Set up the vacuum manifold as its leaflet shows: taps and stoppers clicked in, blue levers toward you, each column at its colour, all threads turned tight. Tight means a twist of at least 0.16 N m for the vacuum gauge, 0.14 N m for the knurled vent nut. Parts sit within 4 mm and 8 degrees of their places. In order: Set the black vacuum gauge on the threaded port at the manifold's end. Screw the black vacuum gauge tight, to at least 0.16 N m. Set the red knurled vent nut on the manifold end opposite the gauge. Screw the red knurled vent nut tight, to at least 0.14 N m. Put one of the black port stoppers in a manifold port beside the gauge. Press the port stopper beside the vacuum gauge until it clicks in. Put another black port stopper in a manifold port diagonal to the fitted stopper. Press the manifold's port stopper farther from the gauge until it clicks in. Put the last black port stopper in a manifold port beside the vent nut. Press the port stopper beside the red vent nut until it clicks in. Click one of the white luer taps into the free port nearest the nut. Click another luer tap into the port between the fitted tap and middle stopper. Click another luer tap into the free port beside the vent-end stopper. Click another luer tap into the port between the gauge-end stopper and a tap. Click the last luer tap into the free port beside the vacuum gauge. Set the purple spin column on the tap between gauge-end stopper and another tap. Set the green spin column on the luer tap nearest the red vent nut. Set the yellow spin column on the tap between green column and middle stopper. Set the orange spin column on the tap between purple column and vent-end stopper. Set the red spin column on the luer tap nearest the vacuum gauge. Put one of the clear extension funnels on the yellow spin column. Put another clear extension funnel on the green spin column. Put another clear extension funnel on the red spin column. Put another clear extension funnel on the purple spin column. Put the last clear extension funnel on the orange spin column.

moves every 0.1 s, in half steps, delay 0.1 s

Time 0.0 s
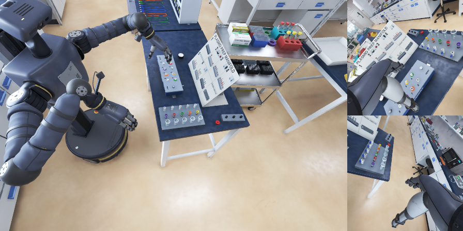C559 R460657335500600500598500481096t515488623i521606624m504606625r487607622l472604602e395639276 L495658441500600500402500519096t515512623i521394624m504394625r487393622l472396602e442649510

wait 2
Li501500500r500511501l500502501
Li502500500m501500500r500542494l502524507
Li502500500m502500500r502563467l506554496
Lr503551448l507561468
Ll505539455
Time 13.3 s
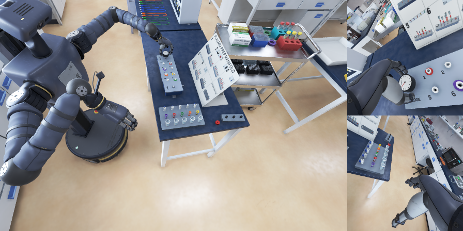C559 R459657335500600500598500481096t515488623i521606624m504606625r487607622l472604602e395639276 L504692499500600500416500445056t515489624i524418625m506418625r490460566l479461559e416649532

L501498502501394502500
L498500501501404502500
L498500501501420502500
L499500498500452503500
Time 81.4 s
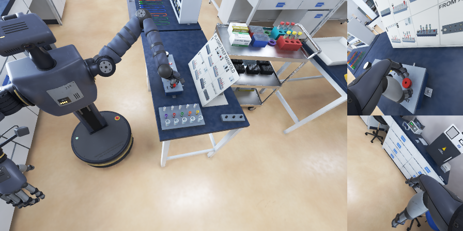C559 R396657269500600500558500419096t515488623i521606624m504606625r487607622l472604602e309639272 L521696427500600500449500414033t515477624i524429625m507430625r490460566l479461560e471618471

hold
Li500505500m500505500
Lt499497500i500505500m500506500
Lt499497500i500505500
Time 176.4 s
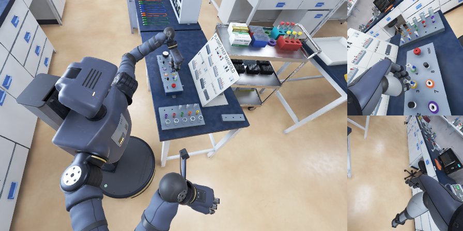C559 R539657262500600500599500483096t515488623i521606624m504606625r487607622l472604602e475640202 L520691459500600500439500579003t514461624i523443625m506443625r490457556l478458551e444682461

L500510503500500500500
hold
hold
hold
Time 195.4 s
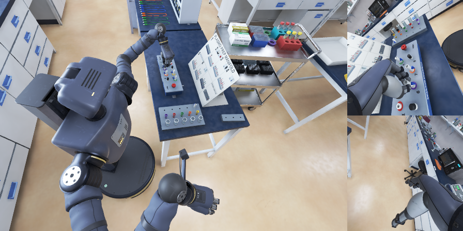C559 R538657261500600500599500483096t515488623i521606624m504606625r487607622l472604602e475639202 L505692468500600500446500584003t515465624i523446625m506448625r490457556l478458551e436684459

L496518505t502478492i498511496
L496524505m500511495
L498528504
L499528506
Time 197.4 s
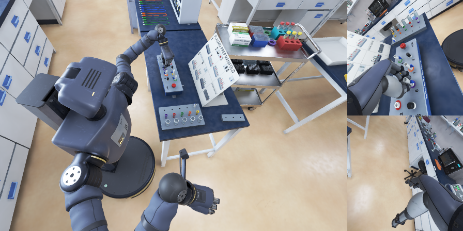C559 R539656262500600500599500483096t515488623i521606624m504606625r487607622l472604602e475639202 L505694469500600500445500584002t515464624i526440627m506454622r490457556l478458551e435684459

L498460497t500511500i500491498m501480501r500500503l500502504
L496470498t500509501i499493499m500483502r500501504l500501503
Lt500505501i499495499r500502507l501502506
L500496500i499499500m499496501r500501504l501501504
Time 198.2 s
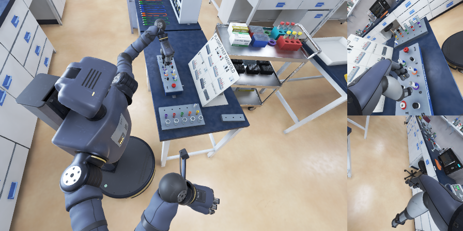C559 R539656261500600500599500483096t515488623i521606624m504606625r487607622l472604602e475639202 L504686469500600500445500584025t515473625i524433625m506433625r490459564l478461558e438681460

Lt500494500i500505500m500504500
Lt500495500i500505500m500505500
Lt500495500i500505500
Lt500495500i500506500m500505500
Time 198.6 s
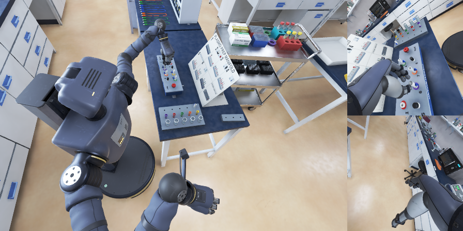C559 R539656262500600500599500483096t515488623i521606624m504606625r487607622l472604602e475639202 L504686469500600500445500584011t515466625i524440626m506439625r490460566l478461559e438681460

Lt500495500i500506500m500505500
Lt500495500i500506500m500505500
Lt500495500i500506500m500505500
L500502500m500505500
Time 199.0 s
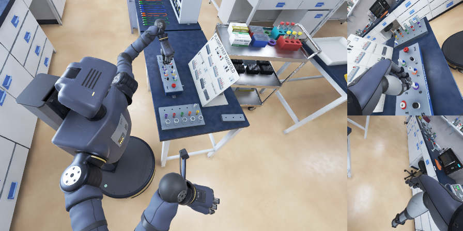C559 R539656262500600500599500483096t515488623i521606624m504606625r487607622l472604602e475639202 L504686469500600500445500584000t515460625i524447626m506445625r490460566l478461559e438681460

Lt501490497i498505498m499504498r500500499
Lt502482493i497509496m499507496r500500497l501500498
L500502500t502481492i497509496m499507496
L500510500t502485494i498508497m500506497r500500497l501499497
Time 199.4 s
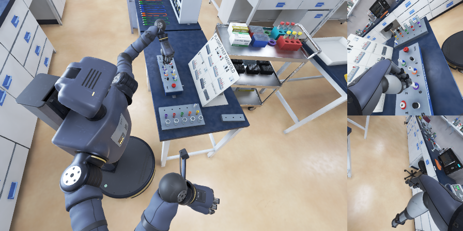C559 R539656262500600500599500483096t515488623i521606624m504606625r487607622l472604602e475639202 L504687469500600500445500584000t514456624i523450625m506448624r490460564l479461558e438681460

L500518500t501495498i500503499m500502499r500500497
L498522501t501497499i500502499m500501500r500500497l501500498
L497522502t500497499r500500497l500500498
L495530506m500501500r500499498
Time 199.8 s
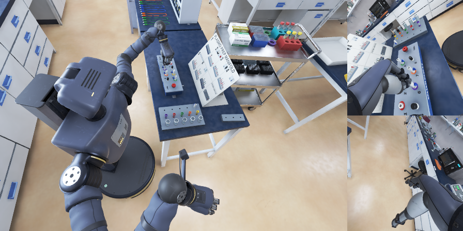C559 R538657261500600500599500483096t515488623i521606624m504606625r487607622l472604602e475639202 L504689468501600500446501584000t514456624i524450625m506448625r490460560l479460555e437683460

L496534511t502484493i498507497m499507496r500499500
L497538512t504472486i496513494m499513492r500499500
L497538512t505467482i495516492m499516491r500499498l500499498
L498538514t505468483i494517492m500514492
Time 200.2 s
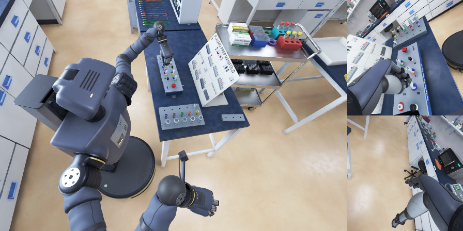C559 R538657260500600500599500483096t515488623i521606624m504606625r487607622l472604602e475639202 L503689468501600499446501584000t515454623i525449625m505450624r490459560l479460554e436683459

hold
Lr499499498l500499498
L503534513i493520491
L506522511
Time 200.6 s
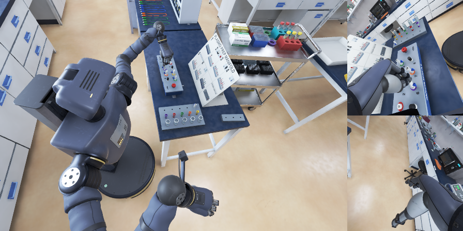C559 R538657260500600500599500483096t515488623i521606624m504606625r487607622l472604602e475640202 L503689468501600499446502584000t516450623i526446626m505456621r490458557l478458551e436683459

L508506507r500499499e500492503
L508486507e505484506
L505468504m500504498
L502470499t503488493i496512495m500499501r500500501l500500501
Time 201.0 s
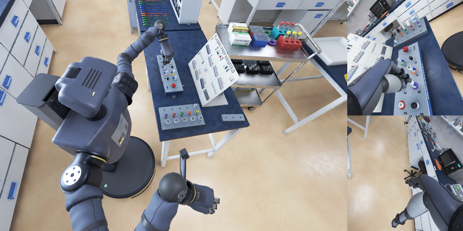C559 R539657262500600500599500483096t515488623i521606624m504606625r487607622l472604602e475640202 L504687469500600499445501584000t515445621i524449626m505458619r490457556l478458551e437682460

L498486497l501501501
Lt503487493l501501501
Lt504482490i495515493m500502499
Li495516492
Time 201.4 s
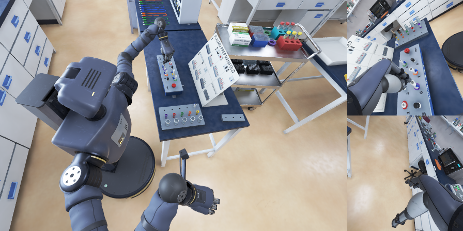C559 R539656262500600500599500483096t515488623i521606624m504606625r487607622l472604602e475639202 L504684469500600500445500584000t515446620i524449626m505458619r490457557l478459552e438680461

Lt505480488i497518492m500502499
Lt506479487i499518491r500500499l500499499
L500500500500504500500t502491493i497508496m500499501r500501501l500500501
L499502498500508500500t500513502i501493500m500486505r500502503l501501504
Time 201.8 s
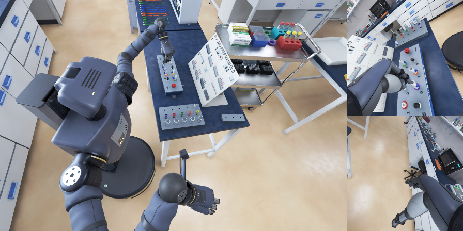C559 R539656261500600500599500483096t515488623i521606624m504606625r487607622l472604602e475639202 L504684469500600500446500584000t514443619i522452624m505459619r490457557l478458551e438680461

L499504498500512500500t499529505i503484502m500477506r500501506l501502507e497492502
L498506497500514500500t498532506i503481503m500476507r500501504l500501504
L498506497500516500500t497531506i504481503m500475508e495486504
L499506496500518500500m500478508r500500502l500500502
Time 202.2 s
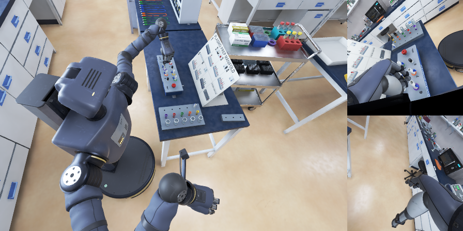C559 R539657261500600500599500483096t515488623i521606624m504606625r487607622l472604602e475640202 L504685468500600500454500589004t515460622i526439626m505444622r490459562l478460557e438679461

L498504497500516500500t499508500i499495500r500500502e495484504
L498504497500512500500t501502500r500500502
L499502498500508500500t501501501i498500500m501500500r500500502
Lt501500501l501501501e498494501
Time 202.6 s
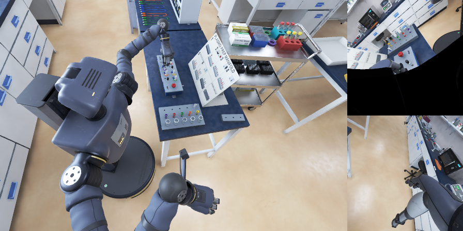C559 R539656262500600500599500483096t515488623i521606624m504606625r487607622l472604602e475640202 L503686468500600500464500593029t513475623i525431626m505431625r490459565l478460559e438676462

L500500500500502500500i499501500r500501501
Lr500501501
Lt501499500i499500499
Li499500499
L500502500t501498500i499506499m501503500
L500512500t501496501i500505500m501505500
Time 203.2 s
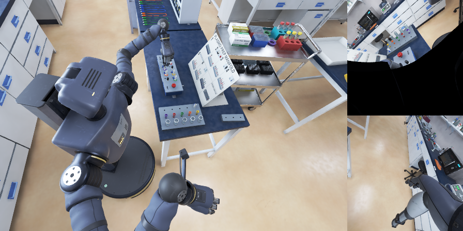C559 R539656262500600500599500483096t515488623i521606624m504606625r487607622l472604602e475639202 L503686468500600500465500594028t514475624i524432625m506432625r490460566l479461560e437675462

L499524498i500505500m500505500
L499526498t500496500i500505500m500505500
L498522501t500495500i500505500m500505500
L500516500t500495500i500505500m500505500
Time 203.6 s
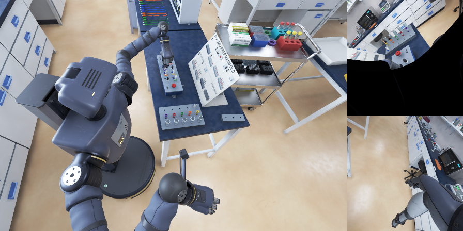C559 R539656262500600500599500483096t515488623i521606624m504606625r487607622l472604602e475640202 L503691467500600500465500594015t515470624i524440625m506439625r490460566l479461560e436677461

L500508500t500495500i500505500m500505500
Lt500495500i500505500m500505500
L500500500t500495500i500505500m500505500
Lt500497499i500501499m500501499
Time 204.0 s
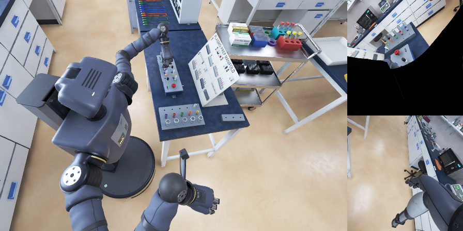C559 R539656261500600500599500483096t515488623i521606624m504606625r487607622l472604602e475640202 L503692467500600500465500594007t515466625i524445626m507443626r490460566l479461560e436677461

Lt501492497i499503498m499503498r500499499l500499498
Lt501486495i498505498m499506497r500500497l500500497
Lt501485495i498506498m499507497l501500497
L500500500500498500500i498507497m500508496r500500497l501500497
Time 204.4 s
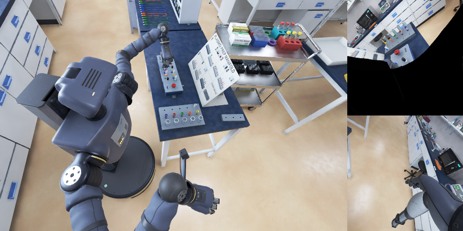C559 R539656262500600500599500483096t515488623i521606624m504606625r487607622l472604602e475640202 L503692468500600500465500594005t515464624i524445625m506444625r490460564l479461558e436677461

L500500500500486500500r500500497
L501500502500470500500i499507498r500500497l500500498
L502498503500458500500r500500497l500500498e471510489
L501498504500454500500
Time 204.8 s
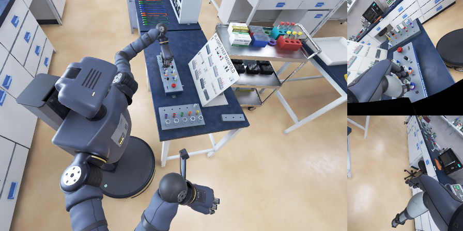C559 R539657262500600500599500483096t515488623i521606624m504606625r487607622l472604602e475640202 L504692468500600500451500587004t515464624i524445625m506444625r490460561l479461555e434679460

L501500504500456500500m499507497r500499497l500499498
L502500503502460499500
L502500503502476499500
Lt502486495r499499499l500499499
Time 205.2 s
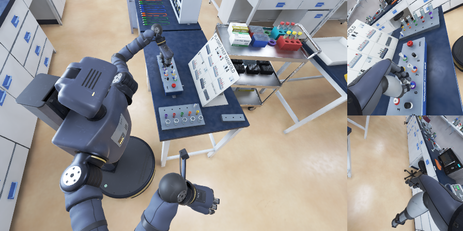C559 R539657261500600500599500483096t515488623i521606624m504606625r487607622l472604602e475640202 L504692469500600500427500568004t515464624i524446625m506444625r491459558l479460553e428681458

hold
L500500500500500500500
Lr500499499l500499499
Lt501485495i498507497m500508496
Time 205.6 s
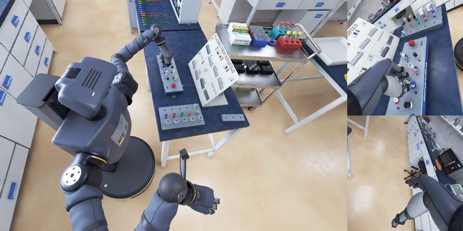C559 R539657262500600500599500483096t515488623i521606624m504606625r487607622l472604602e475640202 L504692469500600500426500568003t515463624i524446625m506444625r490459557l478459552e428682457

L498508501500510500500t502480492i497510496m500510495r500499499
L497518502500520500500r500499499
L495524504500516500500t502479492
L496528505
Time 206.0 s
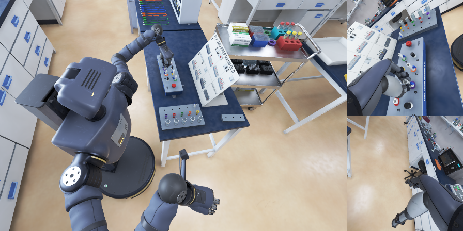C559 R538657261500600500599500483096t515488623i521606624m504606625r487607622l472604602e475639202 L504693468501600500432500574003t515463624i523446625m506444625r490457556l478458551e429682458

L495528506
L495528506
L498526507
hold
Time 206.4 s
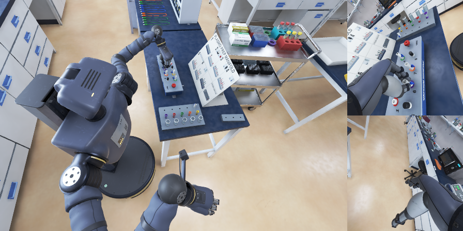C559 R538657261500600500599500483096t515488623i521606624m504606625r487607622l472604602e475640202 L504695469502600500433501574003t515462624i523446625m506444625r490457556l478458551e428682457

hold
hold
L498510501
L500502500
L500500500
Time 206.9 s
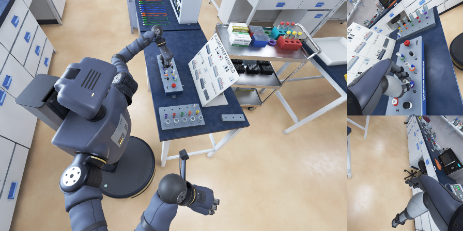C559 R539657261500600500599500483096t515488623i521606624m504606625r487607622l472604602e475640202 L504695469501600500433500574003t515462624i523445626m506444625r490457556l478458551e429682457

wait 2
L499500498t501489496i499506497m500506497
Lt500499500i500501500m500501500
Lt500501500i500499500m500499500
L500498500t500502500i500497500m500497500
L500490500t500503500i500496500m500496500e500490503
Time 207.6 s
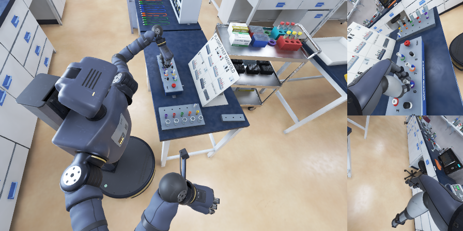C559 R539656262500600500599500483096t515488623i521606624m504606625r487607622l472604602e475639202 L504694469500600500433500574006t515465624i524444626m506442626r490457556l478458551e429682458

L500480500t500507500i500491500m500493500r500501502l500501501
L500472500t500509500i500489500m500491500r500501504l501502503
L500470500l501503504
L500480500i500496500r500501506l501501505
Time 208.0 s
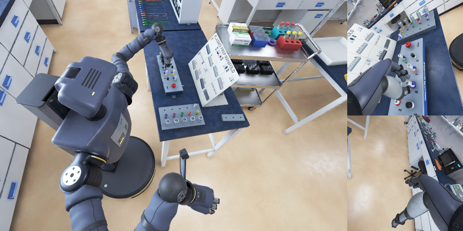C559 R539656262500600500599500483096t515488623i521606624m504606625r487607622l472604602e475639202 L504690469500600500433500574023t515472624i524434626m506434625r490458558l478460553e430680459

hold
Lr500500503l500501503
Lr500500502l500500502
Lr500500502l500500502
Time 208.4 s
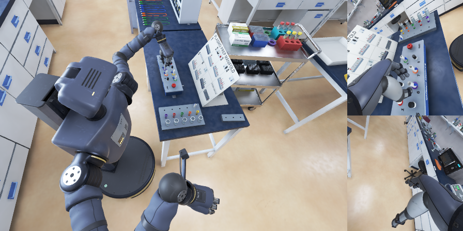C559 R539656262500600500599500483096t515488623i521606624m504606625r487607622l472604602e475639202 L504688469500600500433500574028t515474624i524432626m506432625r490459564l478461559e430679459

hold
R500496500 L500496500r500501501
R500484500e500482500 L500482500r500501501e498480501
R500466500e500466500 L500466500e498462501
R499452498e500456500 L499452498e501456502
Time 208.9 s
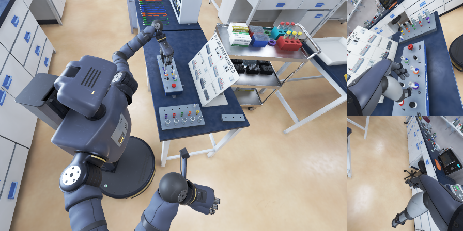C559 R539654262500600500599500483096t515488623i521606624m504606625r487607622l472604602e475638202 L504685469500600500433500574028t515475624i524432626m506432625r490460566l478461559e430678459

R499452498e501456502 L499450498e504458502
R500456500e501458502 L500456500e503458500
R500456500e501458502 L501458502e501458502
R500462500e500462500 L500462500e500462500
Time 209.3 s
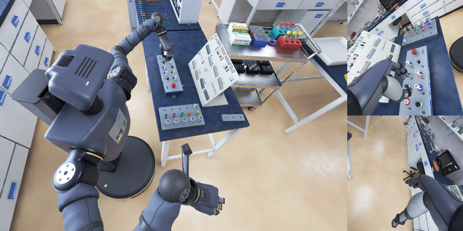C559 R539644261500600500599500483096t515488623i521606624m504606625r487607622l472604602e475629202 L504675469500600500433500574028t515475624i524432626m506432625r490460566l478461559e431669459

R500466500e499464498 L500466500e499464498
R500478500e498470497 L500478500e495468496
hold
hold
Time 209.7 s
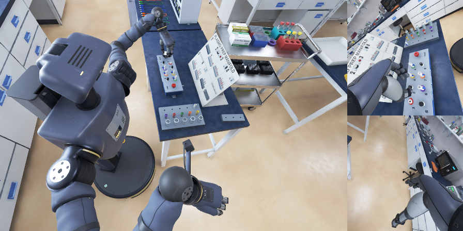C559 R539638261500600500599500483096t515488623i521606624m504606625r487607622l472604602e475621202 L504669469500600500433500574028t515475624i524432626m506432625r490460566l478461559e430661459

hold
hold
hold
hold
L502500496
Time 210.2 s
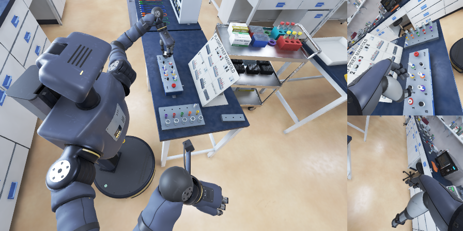C559 R539638261500600500599500483096t515488623i521606624m504606625r487607622l472604602e475621202 L504669469500600500433500574028t515475624i524432626m506432625r490460566l478461559e430660459

L507504492497504500500
L515506486497506500500
L521508481496508498500e518512501
L526510475496510498500e521514501
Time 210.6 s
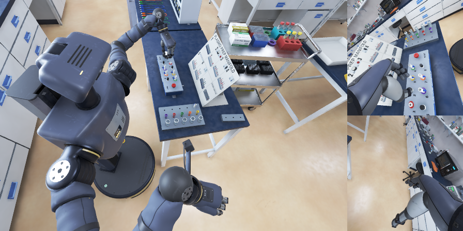C559 R539638262500600500599500483096t515488623i521606624m504606625r487607622l472604602e475621202 L506670467500600499435501576028t515475624i524432626m506432625r490460566l478461559e431660459

L530512470495512496500e524514502
L535512463495514496500e528516501
L540512457494516495500e534516502
L543512451494518495500e537514502
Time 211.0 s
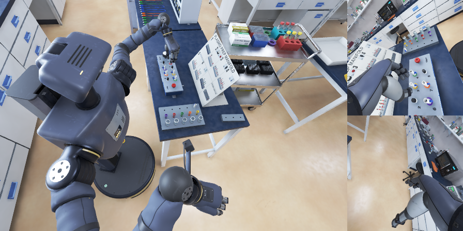C559 R539638262500600500599500483096t515488623i521606624m504606625r487607622l472604602e475621202 L514673458503600494444507583028t515475624i524432626m506432625r490460566l478461559e438664460

L544510446494520495500e542514503
L546506439494522495500e547512502
L547504433494524495500e551510501
L545500430495526494500e551506501
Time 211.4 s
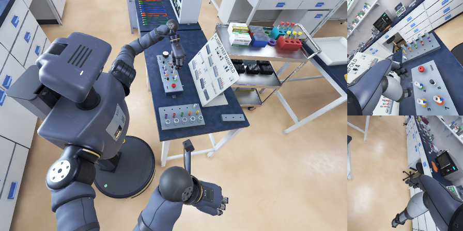C559 R539638262500600500599500483096t515488623i521606624m504606625r487607622l472604602e475621202 L524675445505599489459512590028t515475624i524432626m506432625r490460566l478461559e448667460

L542498427495526494500e553504500
L540494424496526495500e553500500
L537492423498526494500e553494500
L531490426500528493500e554492498
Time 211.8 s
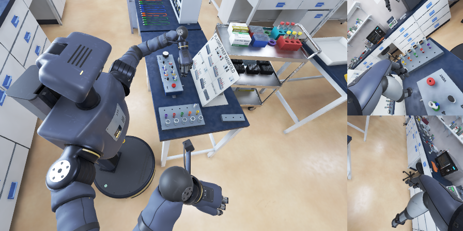C559 R539638262500600500599500483096t515488623i521606624m504606625r487607622l472604602e475621202 L532674431506599486476515596028t515475624i524432626m506432625r490460566l478461559e457667460

L527488426501528494500e552490498
L522486430501526494500e550482499
L517486434502524496500e546476500
L511486439504524495500e543472500
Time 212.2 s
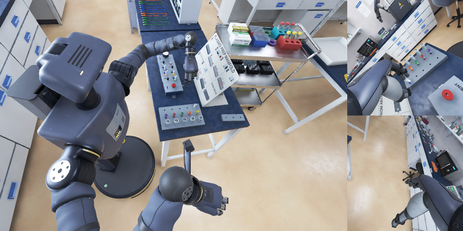C559 R539638261500600500599500483096t515488623i521606624m504606625r487607622l472604602e475621202 L538672416507599486496514599028t515475624i524432626m506432625r490460566l478461559e468663461

L504486444506522495500e537470499
L502490450506520498500e533468500
L499492456506518498500e528466501
L495494464506516498500e520466503
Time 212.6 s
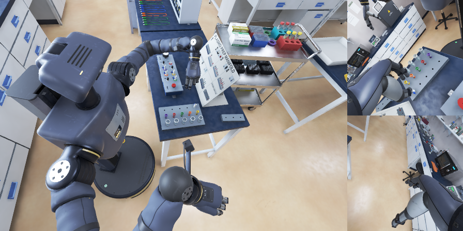C559 R539638261500600500599500483096t515488623i521606624m504606625r487607622l472604602e475621202 L539669403507599490514509599028t515475624i524432626m506432625r490460566l478461559e478655461

L492494470507514500500e515462503
L489496479507512500500e508462504
L488498484507508500500e505462504
L487500490507506502500e499464506
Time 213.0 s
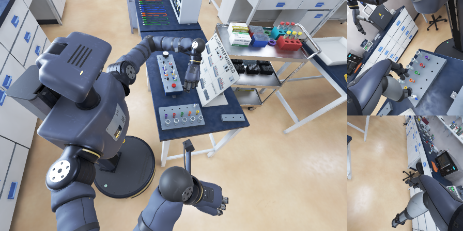C559 R539638261500600500599500483096t515488623i521606624m504606625r487607622l472604602e475621202 L537668399507600495523503597028t515475624i524432626m506432625r490460566l478461559e480649461

L486502495507506502500e495470506
L486502498504504502500e492468506
L484504499504502502500e490470507
L484504502e486476505
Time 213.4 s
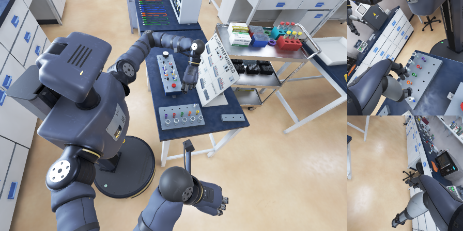C559 R539638261500600500599500483096t515488623i521606624m504606625r487607622l472604602e475621202 L534669398505600499526499597028t515475624i524432626m506432625r490460566l478461559e480642462

L485504504502500503500e488482507
L486506505e488484507
L486506505500498503500e484486505
L486506505500498503500e484490505
